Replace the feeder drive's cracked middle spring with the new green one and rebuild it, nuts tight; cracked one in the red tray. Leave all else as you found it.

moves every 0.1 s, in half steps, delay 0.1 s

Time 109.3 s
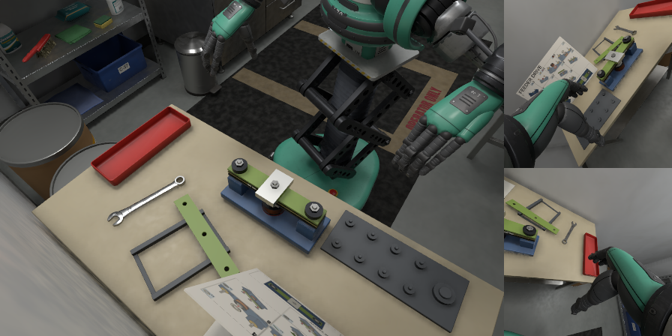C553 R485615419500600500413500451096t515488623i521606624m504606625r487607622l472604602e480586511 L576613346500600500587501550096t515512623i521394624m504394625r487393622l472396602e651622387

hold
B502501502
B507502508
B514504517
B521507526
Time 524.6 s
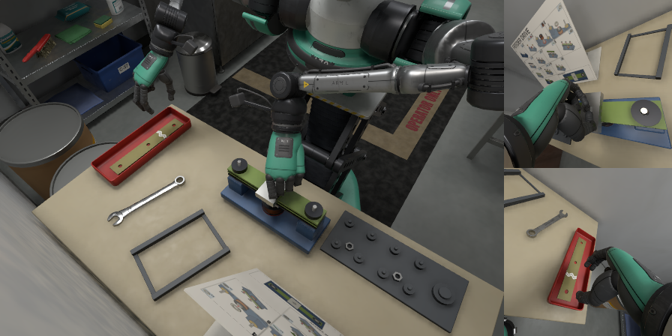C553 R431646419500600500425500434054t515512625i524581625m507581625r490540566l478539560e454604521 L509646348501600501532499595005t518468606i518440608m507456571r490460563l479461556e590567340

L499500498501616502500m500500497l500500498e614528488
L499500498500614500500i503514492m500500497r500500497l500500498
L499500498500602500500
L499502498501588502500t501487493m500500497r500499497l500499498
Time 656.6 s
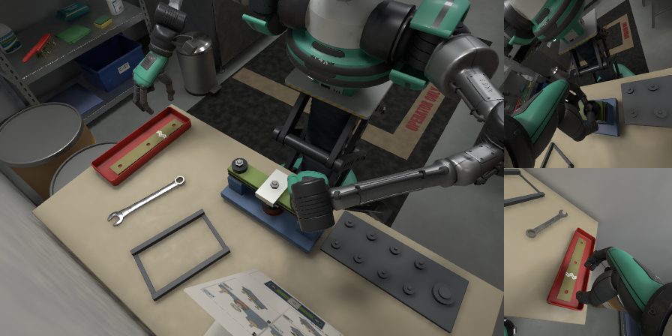C553 R431646419500600500425500434054t515512625i524581625m507581625r490540566l478539560e454603521 L528646333500600499504499400010t520471607i518437608m506455563r490457556l478458551e606591333

L503500496501384502500t498503499m500502507r500502507l501502506e606502523
L501498497498384501500m500500506r500500504l501501503
L502498499498386501500t499499500i500502500m500500504r500500504l501502503
L504498498499388503500m500499503r500500502l501501503
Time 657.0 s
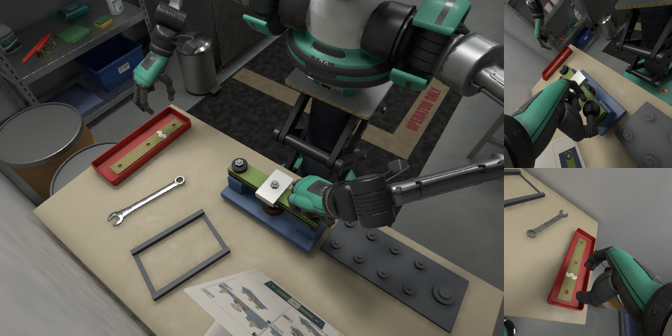C553 R431646419500600500425500434054t515512625i524581625m507581625r490540566l478539560e454603521 L528646333501600499577499436018t518475606i517428607m506457572r490459562l478460556e626592338

L504498498499396503500i500503500r500500502e564500532
L502498499499404503500m500500501r500500502
L501498502500408500500r500501501l500500501
L504500503500408500500r500501501
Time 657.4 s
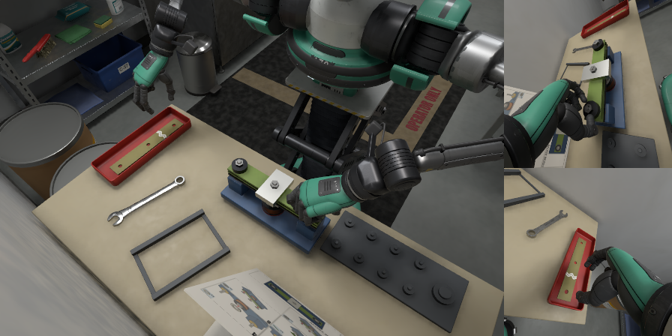C553 R431646419500600500425500434054t515512625i524581625m507581625r490540566l478539560e454603521 L529646332500600499600500495016t517475606i517431607m506456574r490459565l479461559e635592343

L503500501500408500500r500501501
L502500499500404500500
L500500500499396498500
L500498500497388499500
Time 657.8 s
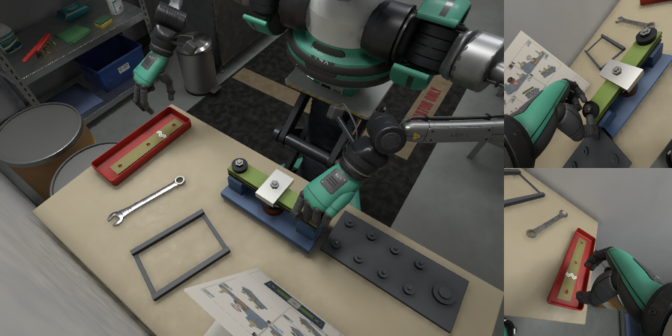C553 R431646419500600500425500434054t515512625i524581625m507581625r490540566l478539560e454603521 L529647332500600501576499565015t517474606i517431607m506457574r490460566l479461559e631590341

L500500500497384499500e393466462
L501500502499382498500e379458469
L501498502499382498500
L502498504498382496500e378474489
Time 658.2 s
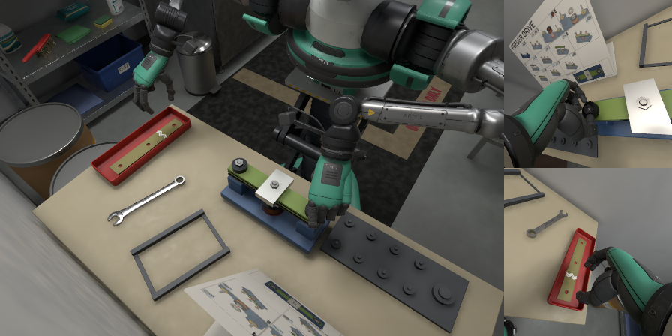C553 R431646419500600500425500434054t515512625i524581625m507581625r490540566l478539560e454603521 L529647333499600501514499599015t517474606i517431607m506457574r490460566l479461559e615584336

L500500504500384496500e385456504
L500500504500416496500e419452512
L501496502499460498500
hold
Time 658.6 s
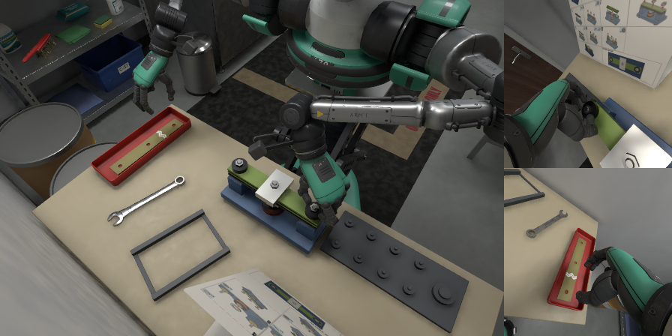C553 R431646419500600500425500434054t515512625i524581625m507581625r490540566l478539560e454603521 L529647333500600500442500581015t517474606i517431607m506457574r490460566l479461559e594577335

L503500501
Lt500499500i500501500
Lt500495500i500505500
L500500500502502499500
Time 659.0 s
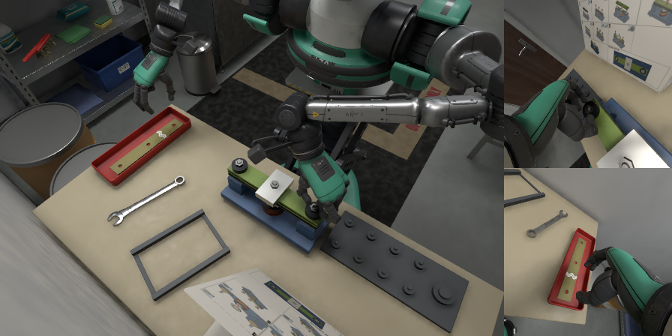C553 R431646419500600500425500434054t515512625i524581625m507581625r490540566l478539560e454603521 L530646333500600500438500579015t517474606i517432607m506457574r490460566l479461559e593576336

Li500505500
Li500505500
Lt500499500i500505500
Li500505500
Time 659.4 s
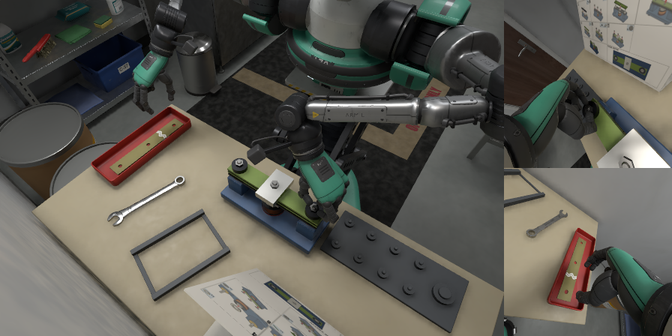C553 R431646419500600500425500434054t515512625i524581625m507581625r490540566l478539560e454603521 L530646333500600501439500579007t517470607i518438608m506457574r490460566l479461559e593576336

L500500500500502500500t500503500i501505500
Lt501495497i501505497m500500499r500500499
Lt502486493i503512492m500500497r500500497l500499498
L499500503500502500500t503478488i504518486l501500497
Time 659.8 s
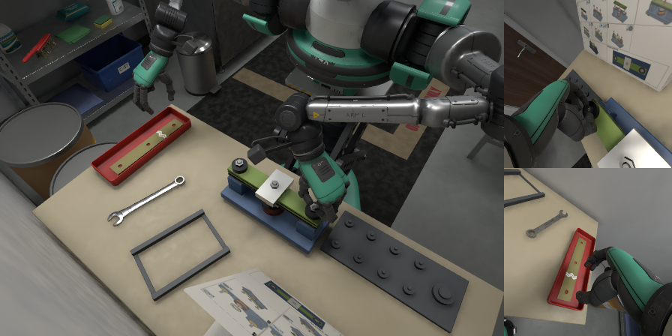C553 R431646419500600500425500434054t515512625i524581625m507581625r490540566l478539560e454603521 L530646333500600501440499580005t518469606i518441608m506457573r490460566l479461559e594576336

L498498501500516500500i504519486m500500497r500500497l501499497
L499500498500536500500t502478488i503522486m500500497r500500497l501499498
L499500498500550500500i504522485m500500497r500500497l501500498
L499500498500556500500t502478487m500500497r500500497l500500498
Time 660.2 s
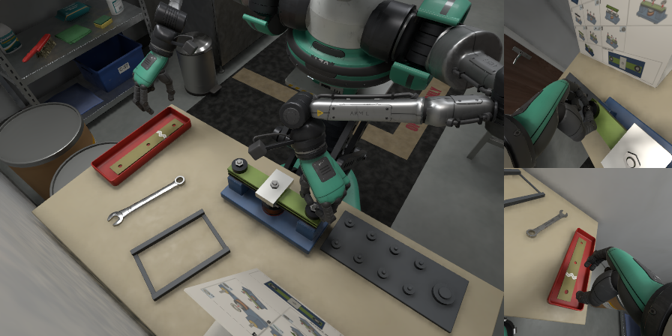C553 R431646419500600500425500434054t515512625i524581625m507581625r490540566l478539560e454603521 L530646333500600501450499586004t518468606i518440608m506457570r490460562l479460556e596576336

L499500498500556500500m500500497r500500497l500500498e548498504
L499500498500556500500
L499500498500556500500m500500497r500499497l500499498
L499500498500556500500
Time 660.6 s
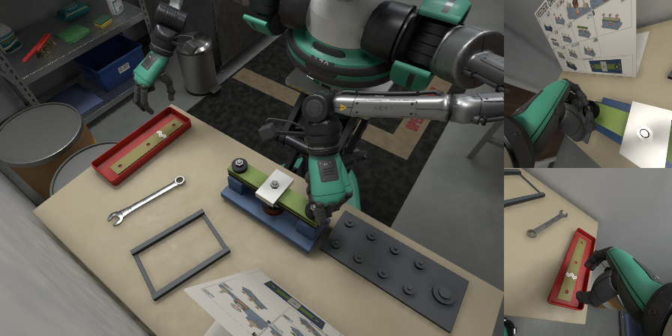C553 R431646419500600500425500434054t515512625i524581625m507581625r490540566l478539560e454603521 L530646333500600501493499600004t518468607i518440609m506456566r490460559l479460553e609577336

L499500498500556500500e560512509
L499500498500556500500i505522484m500499498r500499499l500499499
L499500498500556500500
L499500498498556501500
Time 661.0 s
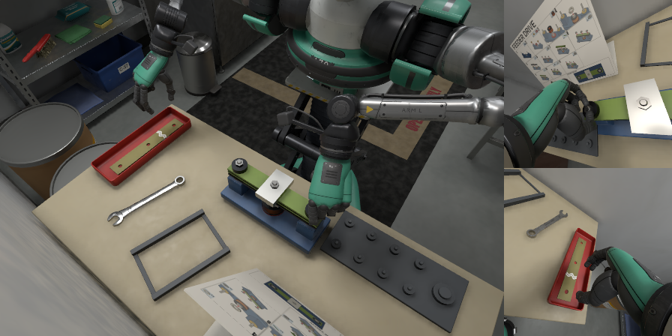C553 R431646419500600500425500434054t515512625i524581625m507581625r490540566l478539560e454603521 L530646333501600501532499595004t519468607i518440609m506456563r490459557l478459552e621581339

L497500499498546501500t501478486r499499499
L497500499500530500500
L497502499500522500500
L497502499500520500500e519502507
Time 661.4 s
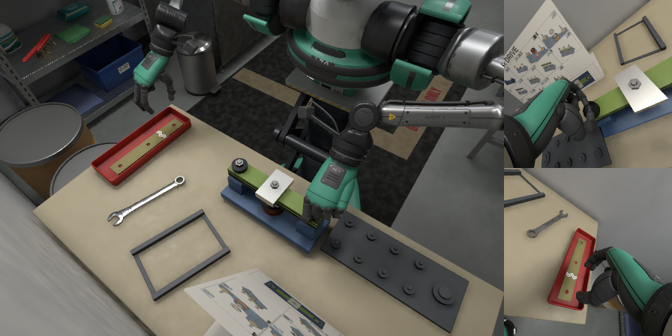C553 R431646419500600500425500434054t515512625i524581625m507581625r490540566l478539560e454603521 L530646333501600500557500582005t520468607i518440609m506455563r490458556l478458551e628584340

L497502499500520500500
L497502499500520500500
L498502501500520500500
L498502501500518500500
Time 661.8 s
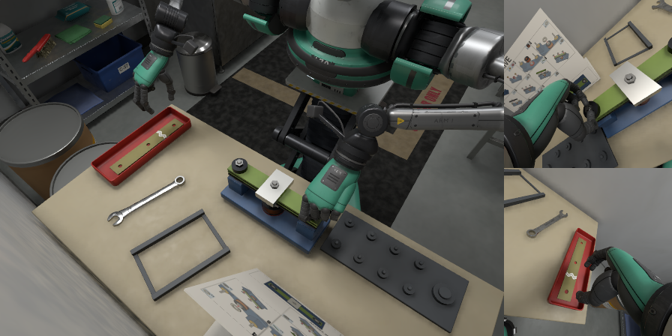C553 R431646419500600500425500434054t515512625i524581625m507581625r490540566l478539560e454603521 L530646332500600499568500573005t521468607i518440609m506455563r490458556l478458551e631585342

L498500501500494500500
hold
Lt497478486i505523483r500499500
hold
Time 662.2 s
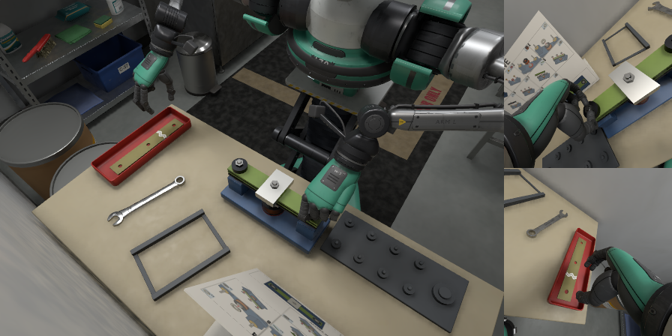C553 R431646419500600500425500434054t515512625i524581625m507581625r490540566l478539560e454603521 L529646332500600499567500574005t521468607i518440609m506455563r490458556l478458551e631585342

hold
Lt498487493i503514491
Lt500499499i500502499r500501500
Lt500501500i500499500
Lt500502500i500498500
Lt500503500i500497500
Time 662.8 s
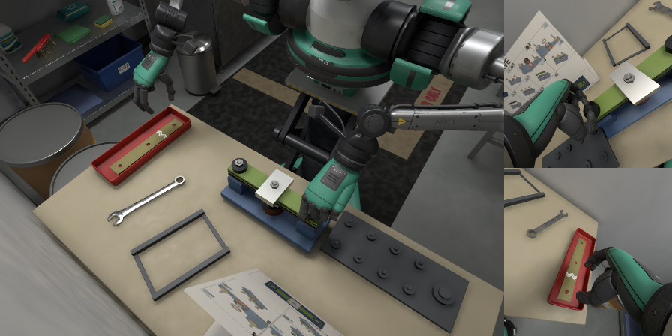C553 R431646419500600500425500434054t515512625i524581625m507581625r490540566l478539560e454603521 L529646332500600499568500574006t521469607i518439609m506455563r490458556l478458551e630585342

L500496500t500503500i500497500
L502474499500498500500t498508500i499492499m500501504r500501502l500501502
L507452497500496500500t497511501i499488499m500501506r500501506l500501503
L523446492500486500500t495515504i497485501m500500507l500501503
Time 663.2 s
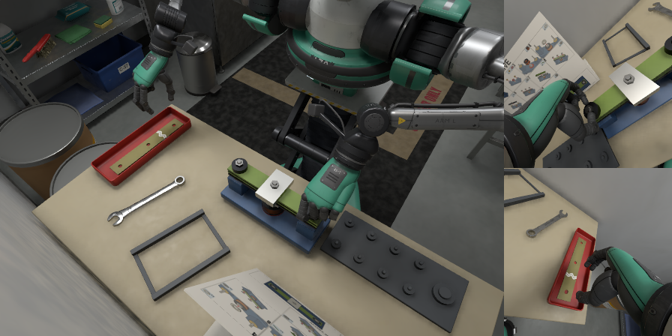C553 R431646419500600500425500434054t515512625i524581625m507581625r490540566l478539560e454603521 L529644332500600499567500574012t521473607i518435609m506456563r490458557l478459552e631585342

L538452486500474500500t496515511i498484510m500500506l501501505
L550458483502466499500t498514515i499488515m500500505r500500502l501501504
L551462482502464499500t499508511m500500504r500500502l501501504
L553464481500464500500i500495506r500500502
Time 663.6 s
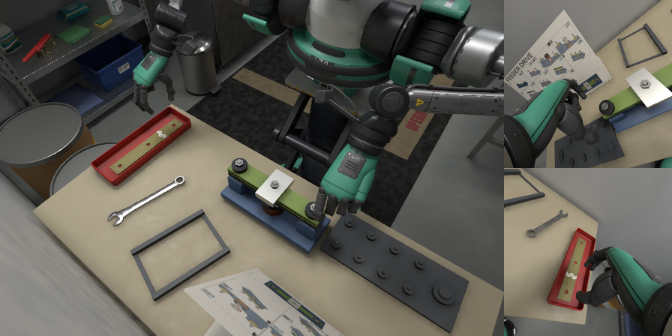C553 R431646419500600500425500434054t515512625i524581625m507581625r490540566l478539560e454603521 L538633329500600500552500585043t516494621i515414621m506457572r490459563l479460557e637585346

L553464481499466498500r500500502e524498518
L552464484499466498500t500501500i500498500r500500502l500500501e520500515
L551464482500464500500e517506512
L550468483502466499500e514504511
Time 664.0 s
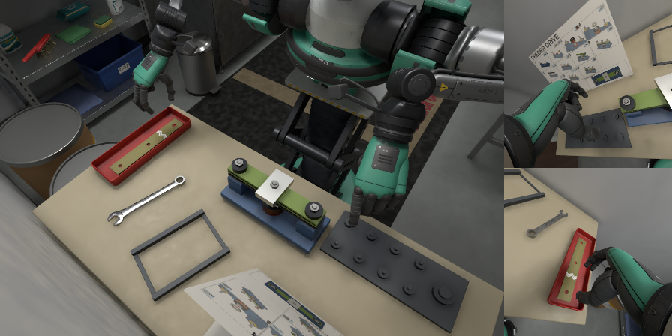C553 R431646419500600500425500434054t515512625i524581625m507581625r490540566l478539560e454603521 L547626326500600500532500595046t516495623i515410624m506456574r490459565l479461559e641586348

L545470483502470499500
L536476487499476498500
L527480492499482498500
L515490495499488498500
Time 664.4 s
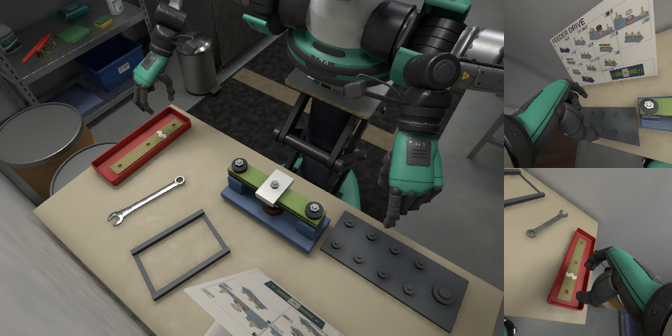C553 R431646419500600500425500434054t515512625i524581625m507581625r490540566l478539560e454603521 L557620323499600500511500599047t516496623i515411624m506456574r490459566l479461560e644587350

hold
L500500500
hold
hold
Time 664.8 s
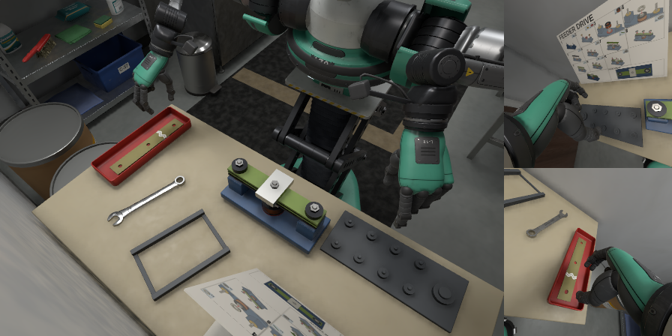C553 R431646419500600500425500434054t515512625i524581625m507581625r490540566l478539560e454603521 L559619322500600500506500600047t516496623i515411624m506456574r490459566l479461560e644587351

hold
hold
hold
hold
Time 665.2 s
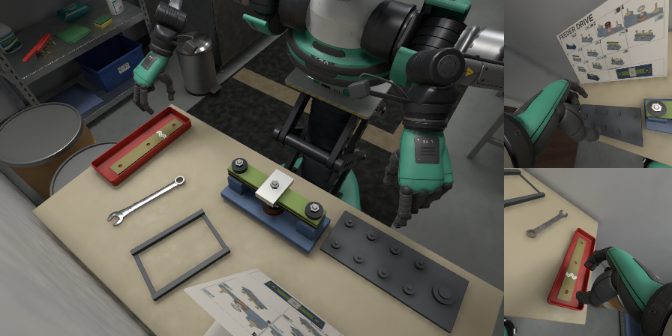C553 R431646419500600500425500434054t515512625i524581625m507581625r490540566l478539560e454603521 L559619322500600500506500600047t516496623i515411624m506456574r490459566l479461560e644587351

hold
hold
hold
hold
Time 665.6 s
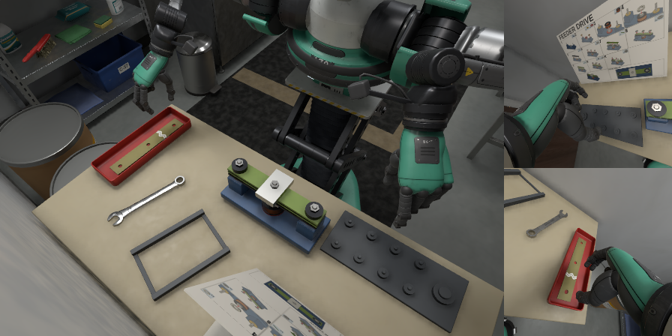C553 R431646419500600500425500434054t515512625i524581625m507581625r490540566l478539560e454603521 L559619322500600500506500600047t516496623i515411624m506456574r490459566l479461560e644587351

done
